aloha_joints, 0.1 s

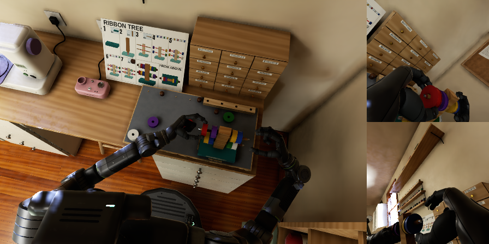R joints 9 28 24 72 139 -89 -43, 400 -347 212, 7 100 0, 64 -4 77, 58, tips 15 10 124, 23 83 126, 6 83 125, -10 40 66, -21 39 60. L joints 21 15 -50 106 32 -13 77, 410 -143 213, -4 -100 -3, -99 5 -14, 42, tips 14 -18 124, 23 -74 125, 5 -75 126, -11 -43 56, -22 -42 51. Torso joints 318. Base. Camera 77 -132 1059, 38 7 -92, 18 -98 0
[0.369, 0.260, -0.867, 1.848, 0.561, -0.223, 1.335, 0.43, 0.014, -0.018, 0.124, 0.023, -0.074, 0.125, 0.005, -0.075, 0.126, -0.011, -0.043, 0.056, -0.022, -0.042, 0.051, 0.149, 0.486, 0.415, 1.255, 2.434, -1.556, -0.758, 0.61, 0.015, 0.010, 0.124, 0.023, 0.083, 0.126, 0.006, 0.083, 0.125, -0.010, 0.040, 0.066, -0.021, 0.039, 0.060, 0.318, 0.000, 0.000, 0.000]

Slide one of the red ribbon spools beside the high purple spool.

[0.366, 0.238, -0.866, 1.838, 0.551, -0.230, 1.330, 0.28, 0.016, -0.047, 0.116, 0.022, -0.060, 0.122, 0.005, -0.060, 0.121, -0.011, -0.043, 0.055, -0.021, -0.041, 0.051, 0.149, 0.487, 0.414, 1.255, 2.434, -1.556, -0.757, 0.61, 0.015, 0.010, 0.124, 0.023, 0.083, 0.126, 0.006, 0.083, 0.125, -0.010, 0.040, 0.066, -0.021, 0.039, 0.060, 0.318, 0.000, 0.000, 0.001]
